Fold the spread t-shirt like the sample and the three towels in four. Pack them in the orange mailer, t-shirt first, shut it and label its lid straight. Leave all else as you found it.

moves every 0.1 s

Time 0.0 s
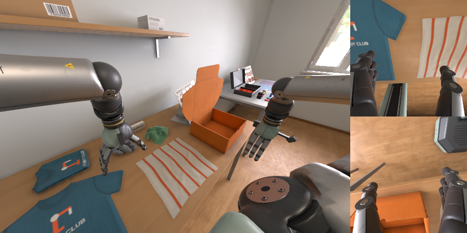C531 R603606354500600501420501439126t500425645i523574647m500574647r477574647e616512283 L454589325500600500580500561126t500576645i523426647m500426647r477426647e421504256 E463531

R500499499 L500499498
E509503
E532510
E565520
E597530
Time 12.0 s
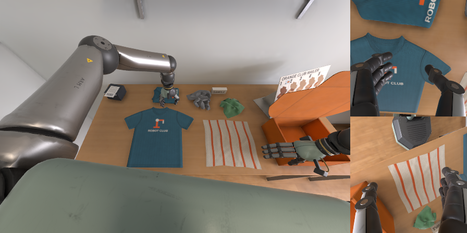C557 R621638283466594499410467527126t500425645i523574647m500574647r477574647e645544217 L490657379500600500600500500066t500543645i523459647m500459647r477459647e445547331 E507557

R444518528497500506500
R441516527497499505500
R440512524496498504500
R439509522496498503500e493526550
R437507520497498503500e490520550
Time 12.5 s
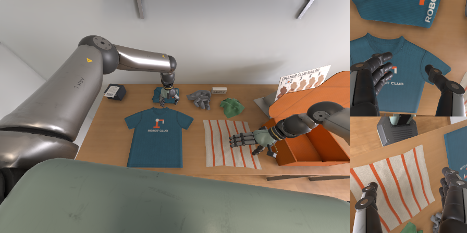C557 R589648298457590492413460529126t500425645i523574647m500574647r477574647e644561241 L490657379500600500600500500066t500543645i523459647m500459647r477459647e445547331 E507557

R438504517497497502500e486518551
R438502513496496501500e482517551
R439500510497496499500e478513552
R439499506498496498500e474510552
R442497503498496497500e471507550
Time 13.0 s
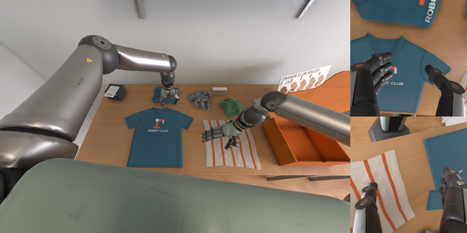C557 R553650306457589482411462525126t500425645i523574647m500574647r477574647e634568269 L491657378500600500600500500066t500543645i523459647m500459647r477459647e445547331 E507557

R444496500499495497500e468504548
R446496497499495496500e465500546
R450496494500496495500e462497544
R454496492501496495500e462495539
R457496490502496494500e460493536
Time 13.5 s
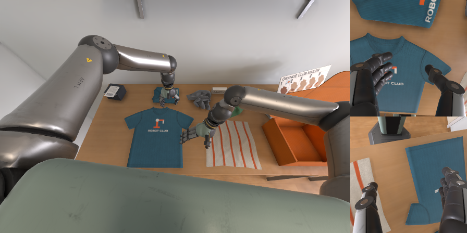C557 R527648305465591478407469519126t500425645i523574647m500574647r477574647e615568293 L491657378500600500600500500066t500543645i523459647m500459647r477459647e445547331 E507557

R462497489502496494500e458491533
R465498487502496494500e457489530
R469498487503496494500e457488526
R472498487504497494500e459486522
R476499486505497494500e461486518
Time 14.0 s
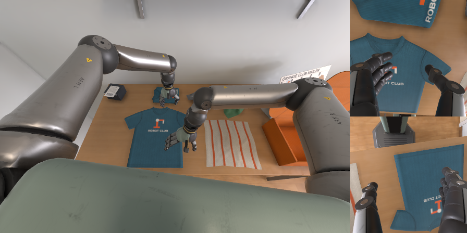C557 R506647299479596480402481510126t500425645i523574647m500574647r477574647e592562309 L491657378500600500600500500066t500543645i523459647m500459647r477459647e446547331 E507557

R480500486505497494500e461487515
R483501487505497494500e463488512
R485501489505498494500e466489509
R488501489505498495500e467487507
R490502490505498495500e468488505
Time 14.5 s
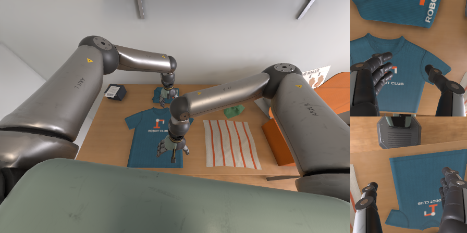C557 R498649293490599488401490505126t500425645i523574647m500574647r477574647e571555315 L491658378500600500600500500066t500543645i523459647m500459647r477459647e446547331 E507557

R492502490504498496500e471491503
R493501491504498497500e475491502
R495502492504499497500e477493501
R496501494504499497500e480492501
R497501495503499498500e485493500
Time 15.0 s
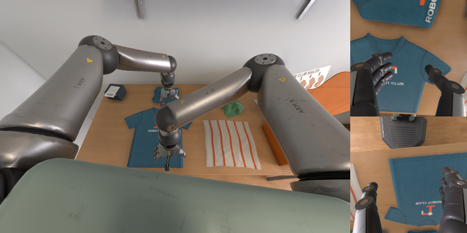C557 R494649289498600496400498501126t500425645i523574647m500574647r477574647e557550316 L491657378500600500600500500066t500543645i523459647m500459647r477459647e446547331 E507557

R498501495503499498500e487495500
R499500497e492496499
R499501497502500499500
hold
hold
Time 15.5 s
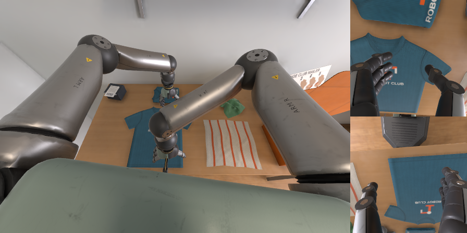C557 R493650288500600500400500500126t500425645i523574647m500574647r477574647e552548316 L491657378500600500600500500066t500543645i523459647m500459647r477459647e446546331 E507557

hold
R501499498
Rt500501500i500499500m500499500r500499500
R500500499t500503501
R500501499t500501500 Lt500499500
R500502498t500502500i500499500m500499500r500499500
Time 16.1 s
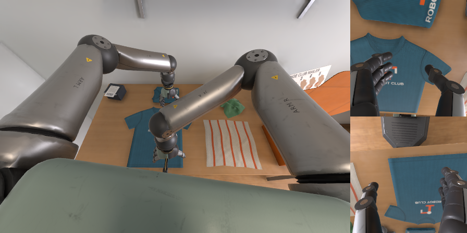C557 R493650288500600500400500500126t500426646i523573647m500573647r477573647e552548316 L491657378500600500600500500066t500543645i523459647m500459647r477459647e446546331 E507557

R500502498t500507502i500496501m500496501r500496501 L501500499i500501500m500501500r500501500
R500503498t500499500i500500499m500500499r500500499 Lt500498500
R500504498t500502499i500497499m500497499r500497499 L501501498t500499500
R500505498t500502498i500497499m500497499r500497499 L501502498t500498500
R500505498t500503499i500495500m500495500r500495500 L501502499t500495500i500503500m500503500r500503500
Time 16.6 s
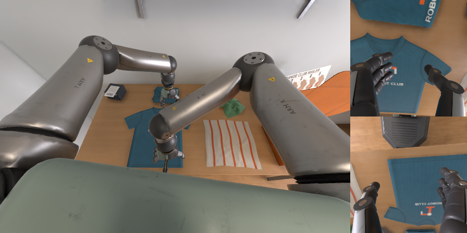C557 R493652288500600500400500500121t500430646i523569646m500569646r477569646e551550316 L491658378500600500600500500065t500542645i523460647m500460647r477460647e446547331 E507557

R500506498t500503499i500495500m500495500r500495500 L500503499t500499500i500501500m500501500r500501500
R500506498t500503500i500495500m500495500r500495500 L500503499t500496500i500503500m500503500r500503500
R500507499t500503500i500495500m500495500r500495500 L500504499t500500499i500501500m500501500r500501500
R500507499t500504500i500495500m500495500r500495500 L500504498t500499500
R500507498t500507500i500495500m500495500r500495500 L500505498
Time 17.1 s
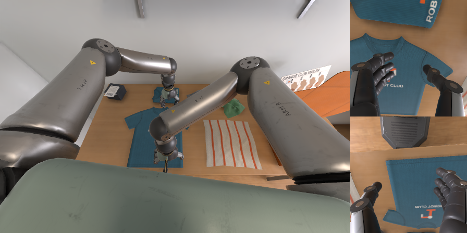C557 R492656287500600500400500500109t500434645i523561647m500561647r477561647e550553315 L491660378500600500600500500059t500539645i523462647m500462647r477462647e447549331 E507557

R500508498t500504500i500495500m500495500r500495500 L501505499
R500509498t500506500i500495500m500495500r500495500 L501505499
R500509498t500503500i500495500m500495500r500495500 L500506498i500501500m500501500r500501500e503510500
R500509499t500506500i500495500m500495500r500495500 L500506498e502512500
R500509499t500508499i500495500m500495500r500495500 L500507498t500499500e504509499
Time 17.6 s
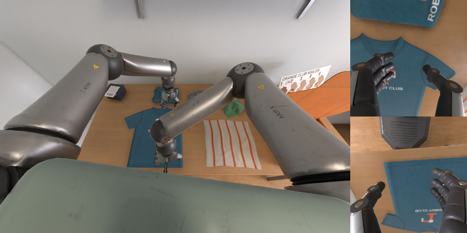C557 R492662287500600500400500500095t500441645i523554646m500554646r477554646e549557315 L491664378500600500600500500059t500539645i523463647m500463647r477462647e447553331 E507557

R500509498t500509499i500495500m500494500r500494500 L501507499t500497500i500501500m500501500r500501500
R500510498t500503500m500496500r500496500 L501507499t500499500
R500510499t500511500i500491500m500492500r500492500 L501507499t500497500i500502500m500502500r500502500
R501510499t500498500i500498500m500498500r500498500 L500508498t500499500i500501500m500501500r500501500
R501511498t500501500i500496500m500496500r500496500 L500508498t500497500i500501500m500501500r500501500
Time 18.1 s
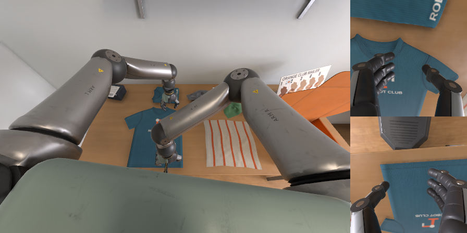C557 R492667287500600500400500500079t500450645i523547646m500547646r477547646e548561315 L492668378500600500600500500056t500537645i523464647m500464647r477464647e449556330 E507557

R500511498t500502500i500495500m500495500r500495500 L500508499t500499500i500501500m500501500r500501500
R500511499t500507500 L501508499
R500511499t500510500i500495500m500495500r500495500 L500508499
R500511499t500510500i500495500m500495500r500495500e500506499 L500509498i500502500m500502500r500502500
R500511499t500509500i500495500m500495500r500495500e500505499 L500510498t500499500i500501500m500501500r500501500
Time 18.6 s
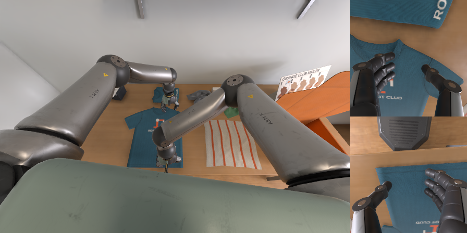C557 R492674287500600500400500500066t500457645i523540646m500540646r477540646e548565314 L491674378500600500600500500054t500536645i523465647m500465647r477465647e451560330 E507557

R500512499t500504500i500495500m500495500r500495500e502509498 L501510499t500498500e505516497
R500512499t500505500i500495500m500495500r500495500e505513498 L501511499t500494499i500503499m500503499r500503499e505517496
R501509499i500498500m500498500r500498500e505511498 L499510498t500499500i500501500m500501500r500501500e505513497
R501507499t500513498i500494500m500494500r500494500 L500507498i500501500m500501500r500501500
Rt500502500i500498500m500498500r500498500 L500503498
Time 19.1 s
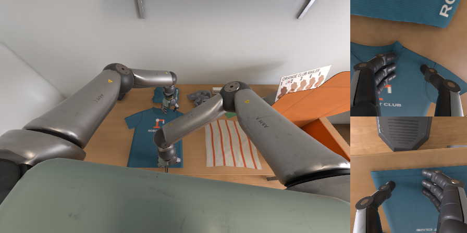C557 R492680287500600500400500500052t500465645i523535646m500535646r477535646e548570313 L492680378500600500600500500049t500533645i523466647m500466647r477466647e452566329 E507557

R500501499t500506499i500496500m500496500r500496500
Rt500497500i500501500m500501500r500501500 L500499499
Rt500497500
Ri500501500m500501500r500501500
hold
R501499498
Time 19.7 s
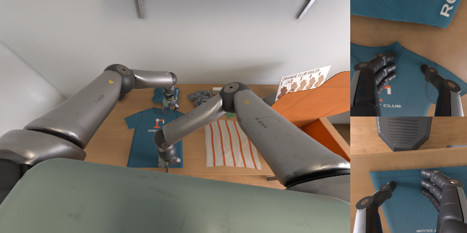C557 R492680287500600500400500500050t500466644i523533647m500533646r477533646e548571312 L492680378500600500600500500050t500534645i523466647m500466647r477466647e453566329 E507557

L501499498
hold
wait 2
L500500498
R500500499t500501500i500498500m500498500r500498500 L500501498t500498500i500502500m500502500r500502500
R500501499t500502500i500499500m500499500r500499500 Lt500496500
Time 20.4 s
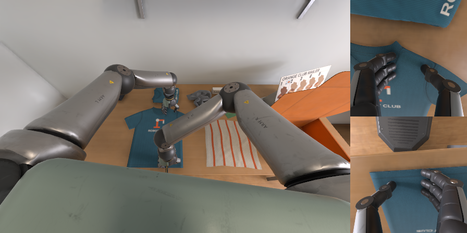C557 R492680287500600500400500500050t500465644i523533647m500533646r477533646e548571313 L492681378500600500600500500050t500534645i523467647m500467647r477467647e453566329 E507557

Rt500509498i500495499m500495499r500495499 Lt500490498i500505499m500505499r500505499
Rt500502500i500498500m500499500r500499500 Lt500484496i500508499m500508499r500508499
R501499499t500505500i500497500m500497500r500497500 Lt500487497
Rt500498501i500501500m500501500r500501500 Lt500493499
Rt500498501i500501500 Lt500499501i500503500m500504500r500503500
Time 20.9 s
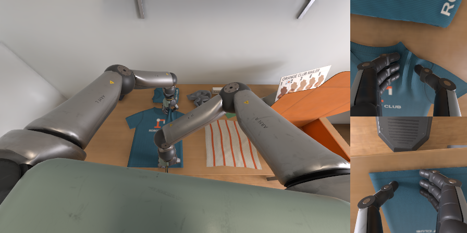C557 R492681287500600500400500500042t500470644i523530646m500530646r477530646e548571312 L492681378500600500600500500029t500520642i523474646m500474646r477474646e453567329 E507557

Rt500500501i500499500m500499500r500499500
Rt500502500 Lt500503501i500501500m500501500r500501500
Rt500508499i500496500m500496500r500496500 Lt500507502i500498501m500498501r500498501
Rt500501500i500499500m500499500r500499500 Lt500509502i500496501m500496501r500496501
Rt500505499i500498500m500498500r500498500 Lt500508501
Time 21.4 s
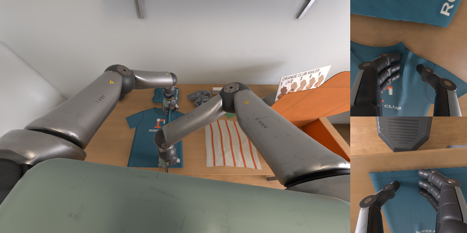C557 R492681287500600500400500500038t500473644i523528646m500528646r477528646e548571313 L492681378500600500600500500035t500526645i523474646m500474647r477473647e453567329 E507557

Rt500508498i500495499m500496499r500496499 Li500496500m500496500
Rt500506499i500496500 Li500497500r500498500
Rt500503500m500498500r500498500 Lm500497500r500498500
Rt500492502i500503501m500503501r500503501
hold
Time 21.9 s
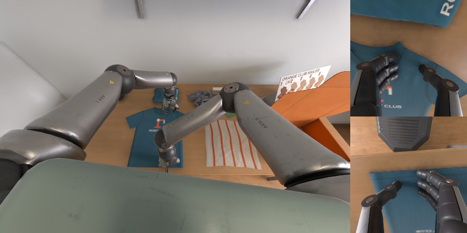C557 R492681287500600500400500500031t500477644i523525646m500526646r477526646e548571312 L492681378500600500600500500041t500530645i523471646m500471646r477471647e453567329 E507557

Rt500493501
Ri500502500
Li500499501
hold
R500500499
R500501499t500501500i500499500m500499500r500499500 L500500499t500499500i500501500m500500501r500501500
Rt500503499 L500501499t500498500m500501500
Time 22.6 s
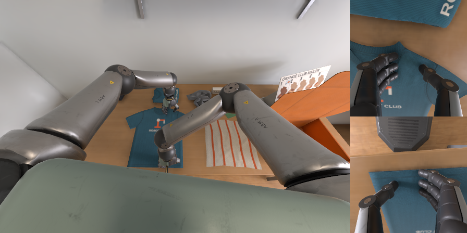C557 R492681287500600500400500500040t500470645i523528647m500528646r477528646e548571313 L492681379500600500600500500042t500530645i523471647m500471647r477471647e453567329 E507557

Rt500508498i500496499m500496499r500496499 Lt500491498i500505499m500504499r500504499
Rt500512497i500494499m500494499r500494499 Lt500485496i500508498m500508498r500508498
Rt500511497i500494499 Lt500483495i500510498m500509498r500510498
R501500499t500511497i500493499m500493499r500493499 L501500498t500485495i500509498m500509498r500509498
Lt500492498i500507499m500506499r500506499
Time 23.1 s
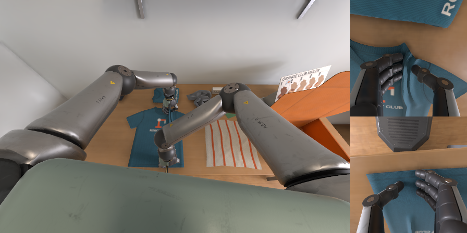C557 R492681287500600500400500500020t500483642i523521645m500521645r477521645e548571312 L492681378500600500600500500015t500513640i523481645m500481644r477481644e453567328 E507557

Rt500493503i500501501m500501501r500501501 Lt500498500i500504500m500503500r500504500
Rt500493503i500502501m500502501r500502501 Lt500502502m500501501r500502501
Rt500493503i500502501m500502501r500502501 Lt500504502i500500501m500500501r500500501
Lt500509504i500497502m500497502r500497502
Rt500500501 Lm500498502
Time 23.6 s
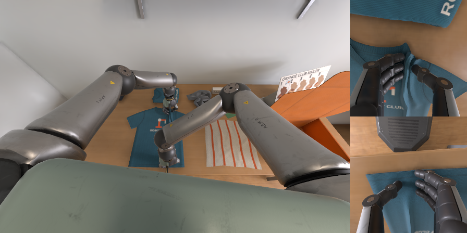C557 R492681287500600500400500500026t500478644i523521646m500521646r477521646e548571312 L492681378500600500600500500015t500515642i523483645m500482645r477482645e453567329 E507557

Rt500508498i500496499m500496499r500496499 Li500497502
Rt500515495i500492498m500492498r500492498 Lm500499501r500498501
Rt500519492i500490497m500490497r500490497 Lt500501501i500499501r500499501
Rt500518492i500490497m500490497r500490497 Lt500499500i500501500m500501500r500501500
Rt500510497i500493499m500493499r500493499 Lt500493498i500504499m500504499r500504499
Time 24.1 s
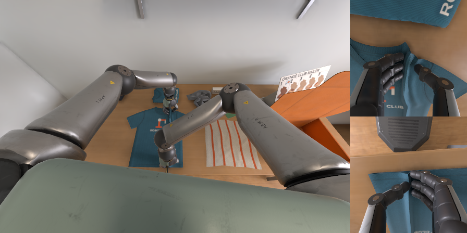C557 R492681287500600500400500500000t500496638i523511643m500511643r477511643e548571313 L492681379500600500600500500021t500520644i523482646m500481646r477481646e453567329 E507557

Rt500501501i500497500m500498500r500498500 Lt500488496i500506498m500507498r500507498
Rt500495504i500501502m500500502r500501502 Li500506498
Rt500493504m500501501 Lt500494498i500504499m500504499r500504499
Rt500493504i500502502m500501501r500502502 Lt500500501i500501500m500501500r500501500
Ri500502501m500501501 Lt500502502i500500501m500500501
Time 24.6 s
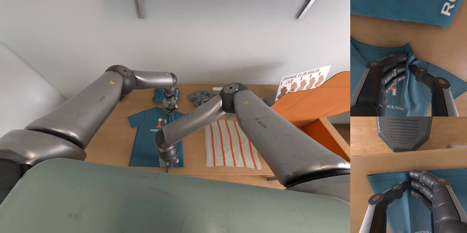C557 R492681287500600500400500500003t500491642i523511645m500512645r477512645e548571312 L492681378500600500600500500007t500511642i523487645m500487645r477487645e453567328 E507557

Rt500496502r500502501 Lt500503502i500499501m500499501r500499501
Rt500497502i500501501m500501501 Lt500503501
Rt500497502i500501501 Lt500503501i500499501
hold
Lt500502501m500499501r500499501
hold
R500498499t500498500i500502500m500501500 Lt500502501i500499501
R500496499
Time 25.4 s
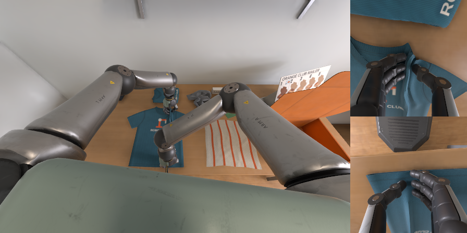C557 R492681287500600500400500500009t500487644i523513646m500513646r477513646e548571313 L492681379500600500600500500012t500515644i523487646m500486646r477486646e453567329 E507557

R500494500t500494501i500505501m500504501r500505501 Lt500501501
R501493500t500497501i500502501m500501501r500502501 Li500500501r500500501
R501492499t500495500i500504500m500504500r500505500 Lt500499500r500501500
R501492499t500499500i500501500m500501500r500501500 Lt500490496i500505498m500505498r500505498
R503493500t500496500i500504500m500504500r500504500 Lt500481491i500510496m500510496r500510496
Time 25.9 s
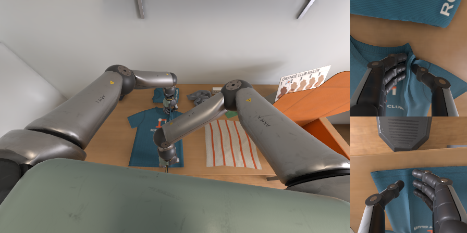C557 R492677287500600500400500500017t500482645i523517647m500516647r477517646e549569313 L492681379500600500600500500007t500512643i523489646m500488646r477488646e453567329 E507557

R506494500t500499500i500501500m500501500r500501500 Lt500475486i500514494m500514494r500514494
R510495499t500496500i500504500m500504500r500504500 Li500512495m500512495r500512495
R512495499t500499500i500501500m500501500r500501500 Lt500482490m500513496
R513496500t500496500i500504500m500504500r500504500 Lm500514495
R513497500t500499500i500501500m500501500r500501500 Li500504499m500515495r500506498
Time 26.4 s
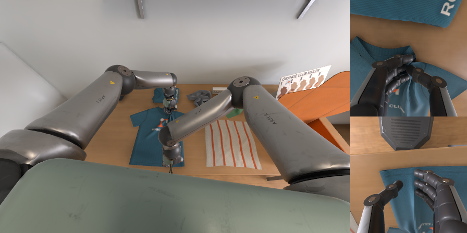C557 R498675287500600500400500500024t500479645i523520647m500520647r477520646e554567314 L492681378500600500600500500000t500504640i523499642m500488645r477496643e453567329 E507557

R513499499t500496500i500504500m500504500r500504500
R511500499t500499500i500501500m500501500r500501500 Lt500484490r500507498
R511500499t500496500i500504500m500504500r500503500 Lt500483490i500504498m500516494
R511501499t500499500i500501500m500501500r500501500
R510502499t500496500i500504500m500504500r500503500 Li500504498
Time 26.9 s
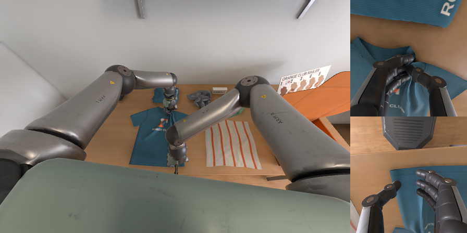C557 R503675287500600500400500500030t500476645i523523647m500523647r477523647e560566314 L492681378500600500600500500000t500503641i523500642m500488646r477497643e453567329 E507557

R510503499t500499500i500500499m500501500r500501500 Li500505498m500517494r500507497
R508502499t500496500i500503500m500504500r500504500e506498500
R506502499t500493500i500506500m500506500r500506500 Lt500482489
Rt500490500i500510500m500509500r500509500
Rt500488500i500512500m500511500r500511500
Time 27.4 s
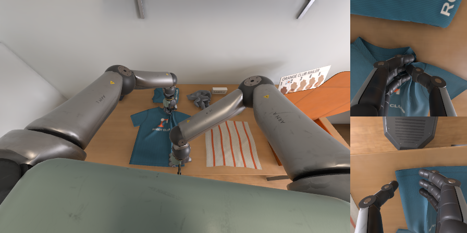C557 R507676287500600500400500500042t500470645i523529647m500529647r477529647e562566314 L492681379500600500600500500000t500503641i523501642m500488646r477498643e453567329 E507557

Lr500507497
hold
Lm500518493
R501500499t500500499i500499500m500500499r500499500
R504507502t500501500i500499500m500499500r500499500
R507516506
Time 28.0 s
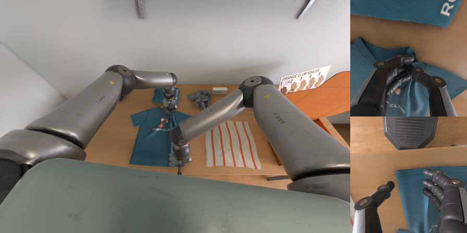C557 R508678288500600500400500500057t500462645i523537646m500537646r477536647e563567314 L492681379500600500600500500000t500503641i523501642m500488646r477498644e453567329 E507557

R507514505t500501500
Rt500507499i500497500m500497500r500496500
R502500500t500502500i500498500r500498500
R502500499t500503500m500498500
R503500499t500511498i500493499m500493499r500494499
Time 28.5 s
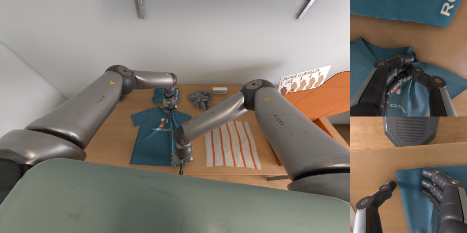C557 R510681289500600500400500500052t500465645i523535647m500534647r477535647e565569314 L492681379500600500600500500000t500503641i523501642m500488646r477499644e453567329 E507557

Rt500502500i500498500m500498500r500497500
R502500499t500503500i500495500m500495500r500495500
R502500499t500503500i500498500m500498500r500498500
R503500499t500512497i500494499m500494499r500494499
R503500499t500501500i500499500m500499500r500498500
